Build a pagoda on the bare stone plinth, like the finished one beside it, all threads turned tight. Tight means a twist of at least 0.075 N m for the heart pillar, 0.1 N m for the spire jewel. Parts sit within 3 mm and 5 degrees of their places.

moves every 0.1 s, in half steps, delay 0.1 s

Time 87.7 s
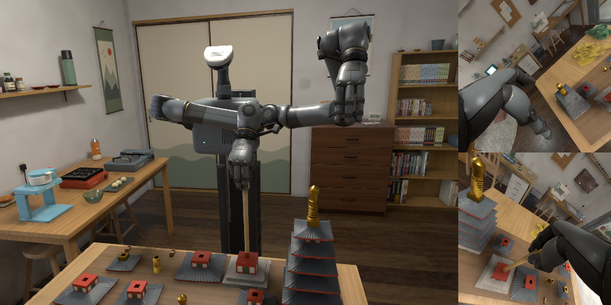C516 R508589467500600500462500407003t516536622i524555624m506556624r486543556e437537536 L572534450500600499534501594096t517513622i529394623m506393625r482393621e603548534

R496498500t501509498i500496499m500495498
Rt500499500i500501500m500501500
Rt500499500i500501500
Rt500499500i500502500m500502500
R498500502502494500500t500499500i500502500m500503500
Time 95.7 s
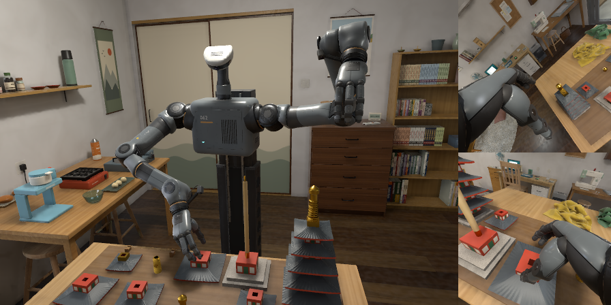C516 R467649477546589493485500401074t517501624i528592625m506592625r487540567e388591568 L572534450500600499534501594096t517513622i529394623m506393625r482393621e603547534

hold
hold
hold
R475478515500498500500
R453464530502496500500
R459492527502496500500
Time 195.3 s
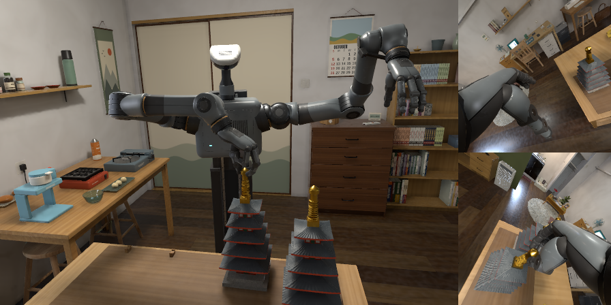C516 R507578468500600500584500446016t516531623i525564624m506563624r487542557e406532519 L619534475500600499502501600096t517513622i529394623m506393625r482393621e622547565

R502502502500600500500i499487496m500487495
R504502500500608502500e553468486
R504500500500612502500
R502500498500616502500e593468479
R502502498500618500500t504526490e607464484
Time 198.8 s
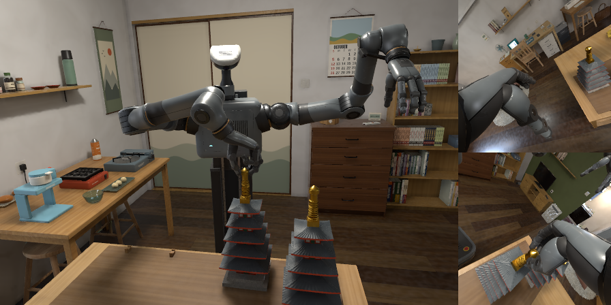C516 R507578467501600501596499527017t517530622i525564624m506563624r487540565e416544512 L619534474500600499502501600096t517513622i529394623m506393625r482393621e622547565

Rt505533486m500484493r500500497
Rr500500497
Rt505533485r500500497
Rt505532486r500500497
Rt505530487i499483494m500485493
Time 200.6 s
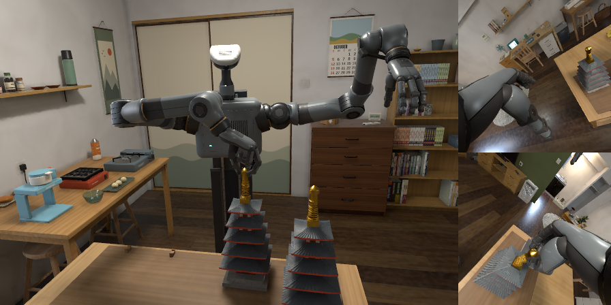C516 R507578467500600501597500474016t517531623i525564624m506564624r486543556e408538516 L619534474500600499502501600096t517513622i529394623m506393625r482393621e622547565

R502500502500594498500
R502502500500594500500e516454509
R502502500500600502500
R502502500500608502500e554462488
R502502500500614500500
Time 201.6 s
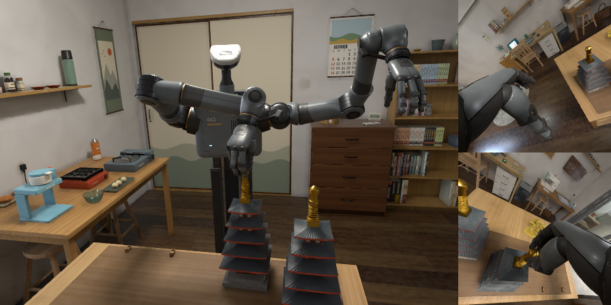C516 R508578467502600500439502421016t517531623i525564624m506563624r486543556e433519515 L619534475500600499502501600096t517513622i529394623m506393625r482393621e622547565

R498502500502588504500t501507498i500496499m500497499e605452534
R498502500500560502500t500499500i500501500m500501500e573470529
R498502500500528500500i500501500m500501500e539482519
R496502500500502500500t500499500i500502500m500502500
R498502502502476500500t500499500i500502500m500502500e488486508
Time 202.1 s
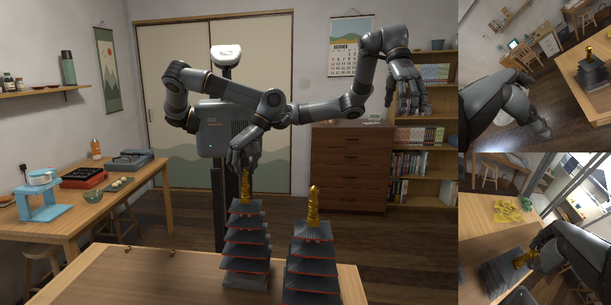C516 R508578467501600500405501467021t516528623i525565624m506565624r486543556e456510521 L619534474500600499502501600096t517513622i529394623m506393625r482393621e622547565

R498500502500454500500t500495500i501506500m500506500r500499502
R498498500500424500500t500494500r500499505
R500498502500398500500r500499505
R498500504500386500500r500499505
R498500502500382498500t501500500r500499505
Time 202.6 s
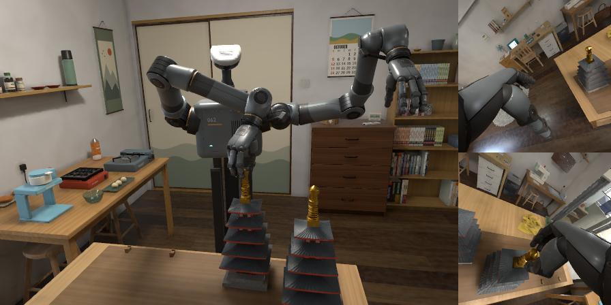C516 R508578468500600501445501417033t516522623i526571624m506571624r487541561e443506522 L619534474500600499502501600096t517513622i529394623m506393625r482393621e622547565

R500500502500382498500m500501501r500499505
R500498502500384498500t500500501e396528512
R498498500500390498500
R498498500500398498500
R498500500500406498500e454532502
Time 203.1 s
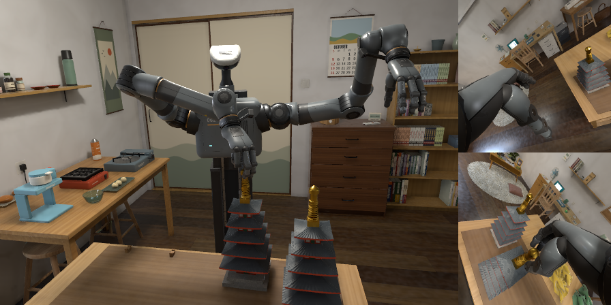C516 R507578468500600501545501411034t517521624i526572624m506572625r487540566e415511525 L619534474500600499502501600096t517513622i529394623m506393625r482393621e622547565

R498498496500412498500
R502498496500414498500e477570473
R502498498500412498500e486612455
R498500496500406498500e508630448
R496500496500410498500t500506500i500496501m500494500e532604455
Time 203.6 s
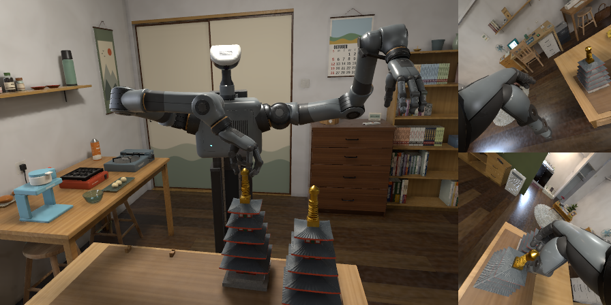C516 R507578468500600500594500465034t517522624i526572624m506572625r487540566e408528520 L619534475500600499502501600096t517513622i529394623m506393625r482393621e622547565

R498500498500424500500i499490500m500489500
R500498500500444500500t500506500i500495500m500494500
R502498502500468500500t500505500i500496500m500495500
R498500502500486500500t500505500i500499500m500500499
Rt501512496i499493498m500493497r500500499
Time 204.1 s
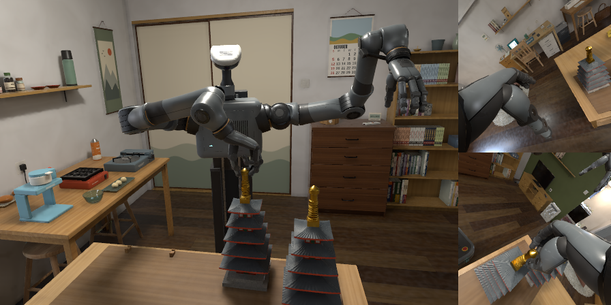C516 R507578467501600500597499526021t517528624i525565625m506564625r487540566e416544512 L619534474500600499502501600096t517513622i529394623m506393625r482393621e622547565

R498500500502502502500t503525490i499486495m500487494r500500497
R500500502502508502500t503529488i499483494m500484493
R500498502500524500500r500500497
R500498502498546500500t504529488i499483494m500484493r500500497
R500500502500568500500i499484494m500485493r500500497e455464526
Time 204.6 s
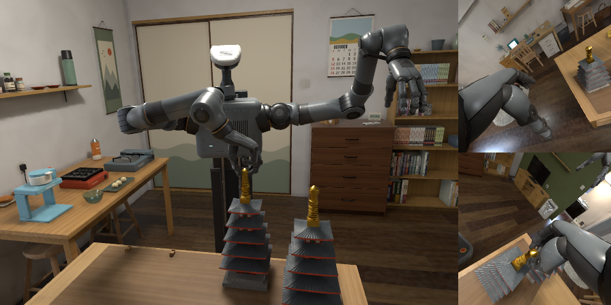C516 R507578467501600501599499514017t516530623i525564625m506563624r487540563e415543512 L619534474500600499502501600096t517513622i529394623m506393625r482393621e622547565

R500500502500582500500t504527489i499485495m500486494r500500497
R500500504500590500500t504525490i499486495m500487494r500500497e467440533
R502500504500592500500t504524491m500487495
R502500502500592500500t504523492i499487496m500488495r500501498
R502500502500596500500
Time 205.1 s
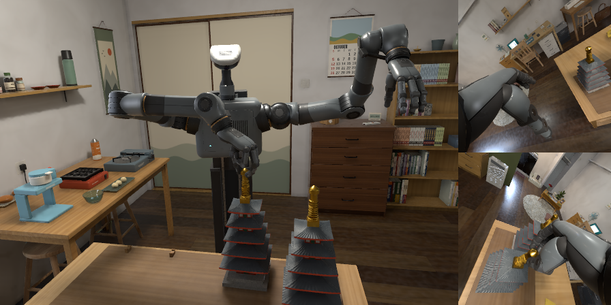C516 R507578467501600501580500440017t516530623i525564624m506563624r487540558e406531520 L619534474500600499502501600096t517513622i529394623m506393625r482393621e622547565

R502500502500604500500r500501499
R502502502500610502500t503522492r500501499e563468482
R502500500500614502500
R502500500502616502500e599472477
R502500500502618502500e613466486
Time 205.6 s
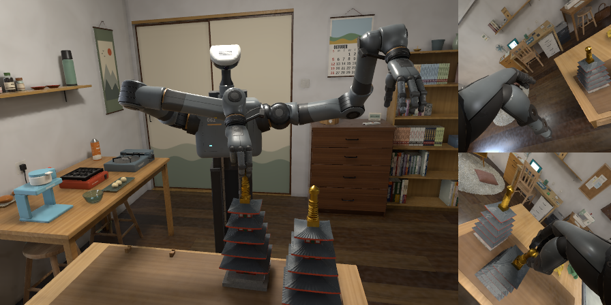C516 R507578468502600501493501400017t516530623i525564625m506563624r487542557e418523517 L619534474500600499502501600096t517513622i529394623m506393625r482393621e622547565

R500500500500618502500
R500502500500616504500e618474504
R500502500502606504500t502514496i499493498m500493498e617456524
R500502500502580502500t500503500i500499500m500499500e595458529
R498500500502550502500t500499500i500501500m500501500e563474524
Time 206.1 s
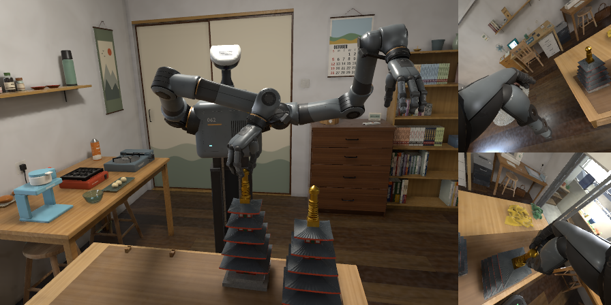C516 R508578467501600500411501454018t516529623i525564625m506563624r487542557e447514517 L619534474500600499502501600096t517513622i529394623m506393625r482393621e622547565

Rt500499500i500502500m500502500e531484517
R498502500500494500500t500499500i500502500m500502500
R500500500500470500500t501498500i500503500m500503500
R500500502500446500500t501494500i501506500m500507500r500499503e460480507
R498500502500414500500m500506500r500499505
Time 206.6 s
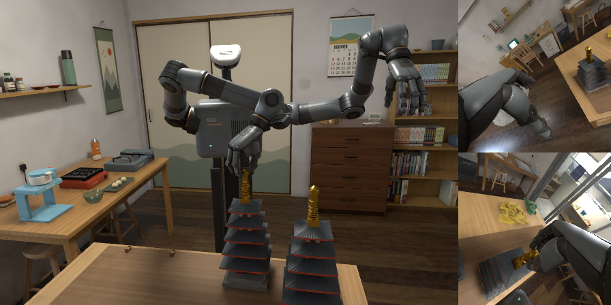C516 R508578467501600501411501454025t516526624i525567625m506566625r487542557e453509521 L619534474500600499502501600096t517513622i529394623m506393625r482393621e622547565

R498500502500392500500t500497500r500498506
R498498502500384498500r500499506
R498498502500382498500r500500505
R498500502500382498500r500500503
R500500502500386498500e402532513
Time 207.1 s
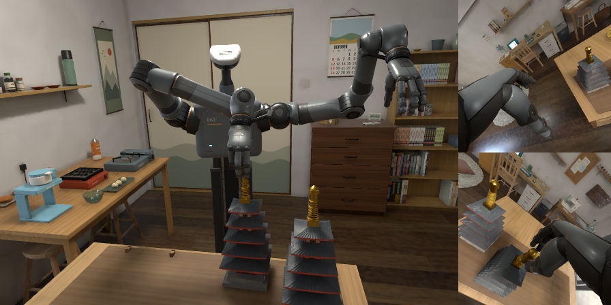C516 R507578468500600501492501400034t517522624i526572625m506572625r487540566e428508522 L619534474500600499502501600096t517513622i529394623m506393625r482393621e622547565

R500498500500392498500
R498498500500396498500
R498498498500404498500e460534501
R498498496500410496500e472550487
R500498496500412498500e481588465
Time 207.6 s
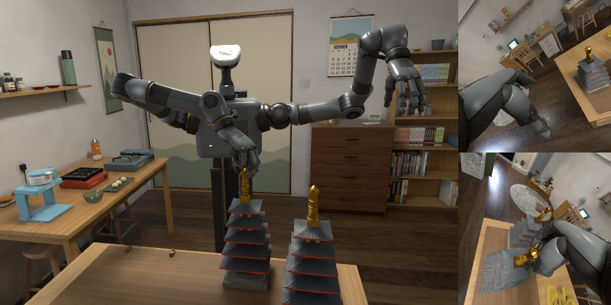C516 R507578468500600501577501437034t517522624i526572625m506572625r487540566e410517524 L619534474500600499502501600096t517513622i529394623m506393625r482393621e622547565

R500500498500408498500e496624452
R498500496500406498500t500503500i500497500m500498500e524620451
R496500496500416498500t500508500i499492500m500492500
R500500500500432500500t500503500i500498500m500498500
R502498502500456500500t501514496i499493498m500493497r500500499
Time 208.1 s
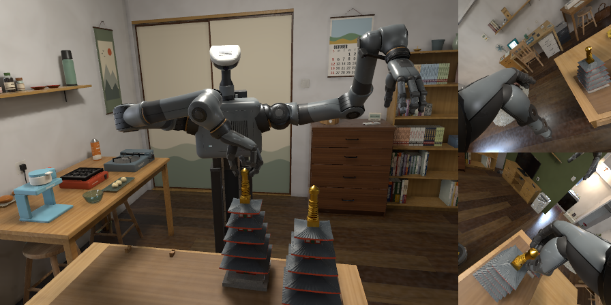C516 R507578467501600500599499512025t517526624i525567625m506567625r487540566e411542514 L619534474500600499502501600096t517513622i529394623m506393625r482393621e622547565

R500500502500478502500t503527491i499486496m500487495r500500497
Rt504536485i498481494m500483493
R500498500500500500500r500500497
Rt504534484i499482493m500484493r500500497
Rr500500497
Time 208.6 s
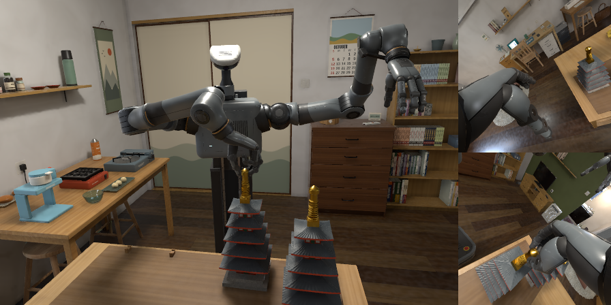C516 R507578467501600501596499526016t517532623i525564624m506564623r487540563e416544512 L619534474500600499502501600096t517513622i529394623m506393625r482393621e622547565

Rr500500497
Rt505533485r500500497
Rt505531486i499483494m500485494
hold
Rt504529487i499484494m500486494r500501499
Rt504528488i499485495
Rr500501499
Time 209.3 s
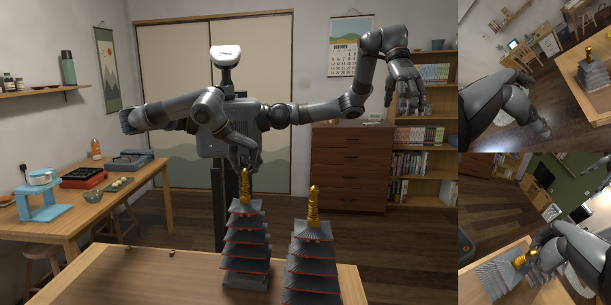C516 R507578467501600501597499526016t517532623i525564624m506564624r487541558e416544512 L619534474500600499502501600096t517513622i529394623m506393625r482393621e622547565

Rt504527489m500487495r500501499
Rr500501499
Rt503526489r500501499
hold
Rt503526490i499486496m500488495
R500500500500506500500
R500500502500516500500t504527489i499485495m500487495
R500500502500536500500
R500500502500558500500
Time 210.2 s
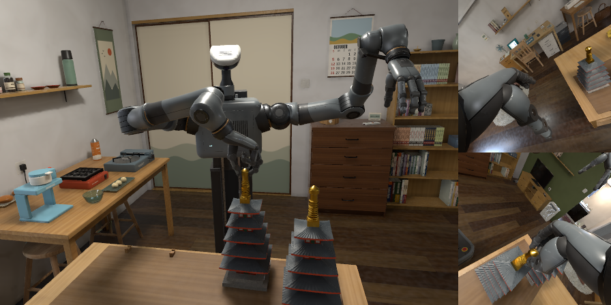C516 R507578467501600501598499521016t517531623i525564625m506564624r486542556e415544512 L619534474500600499502501600096t517513622i529394623m506393625r482393621e622547565

R500500502500578502500t504526490i499486495m500488495e457456529
R500500502500590502500
R502502502500594500500e477444527
R502502502500592498500
R502502502500594500500e512456508
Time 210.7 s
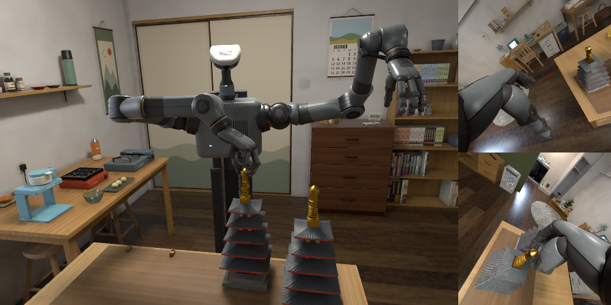C516 R507578468500600500591500459016t517531623i525564624m506563624r486542556e406533519 L619534475500600499502501600096t517513622i529394623m506393625r482393621e622547565

R502502500502600500500e532456499
R502502500502608500500
R502502500500614502500
R502502498500616502500e595470477
R500502498500616502500
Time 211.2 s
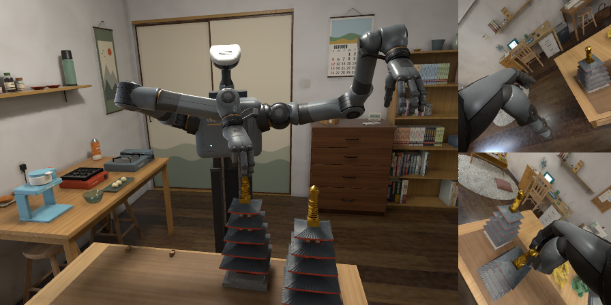C516 R507578468502600501522501402016t517531623i525564624m506563624r486542556e416523518 L619534474500600499502501600096t517513622i529394623m506393625r482393621e622547565

R500502498502616504500
R500502498502616504500e616478496
R498504500502614502500t503522492i499489496m500490496e623450522
R498502500502592502500t501509498i500496499m500496499e605450534
R498502500502562502500t500499500i500501500m500501500e577468529
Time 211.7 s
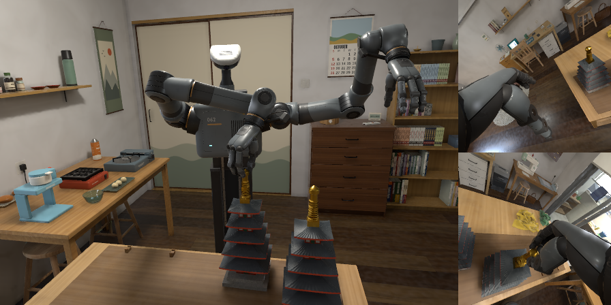C516 R508578467502600500425501434016t517531623i525564624m506563624r486542556e445515516 L619534474500600499502501600096t517513622i529394623m506393625r482393621e622546565

R496502500500530502500i500501500m500501500e543480520
R496502500500506500500t500499500i500502500m500502500
R498502500500480500500t500499500i500502500m500502500e492486508
R498500500500456500500t500495500i500505500m500505500r500500501
R498498502500426500500t500493499m500506500r500499505
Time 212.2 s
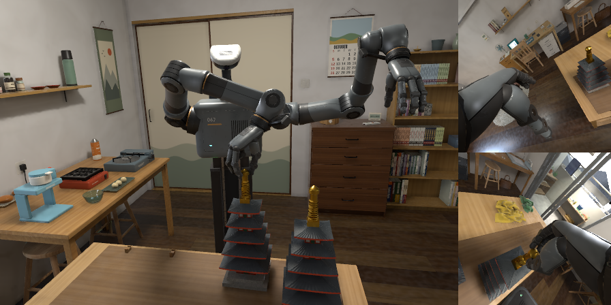C516 R508579467501600500408501462023t517527623i525567624m506566624r486542556e454509521 L619534474500600499502501600096t517513622i529394623m506393625r482393621e622547565

R500498502500400500500t500494500m500504501r500497506
R498500502500386500500t500498500i500502500r500498507
R498500502500382500500r500499505
R500500502500382498500r500500504
R500498502500384498500e394528512
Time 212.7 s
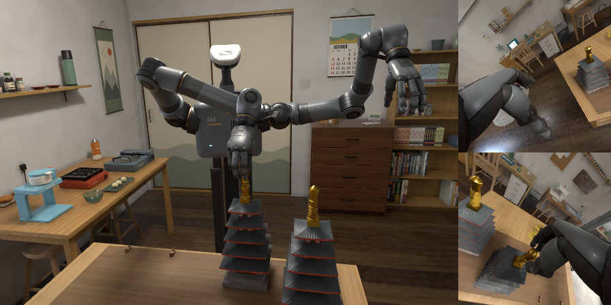C516 R507579468500600501473501404034t517521623i526571624m506571625r487540564e431507522 L619534474500600499502501600096t517513622i529394623m506393625r482393621e622547565

R498500502500390498500
R498500500500398498500
R498498498500406498500e456530504
R498498496500412498500
R500498498500416498500e477566477
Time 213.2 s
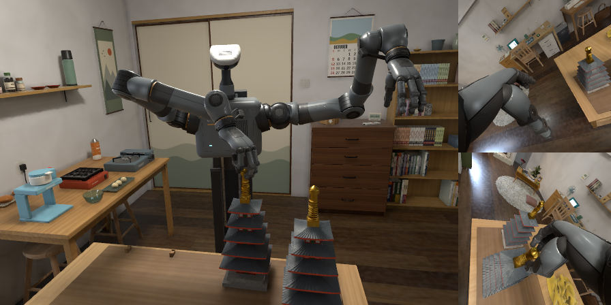C516 R507579468500600501566501424034t517521623i526572624m506571625r487540566e410515525 L619534474500600499502501600096t517513622i529394623m506393625r482393621e622547565

R502498498500412498500e485606457
R498500496500406500500e508628448
R496500496500410500500t500504500i500497500m500495500e532608453
R498500498500422500500t500509500i499491500
R500498500500440500500t500510500i499490500m500495500
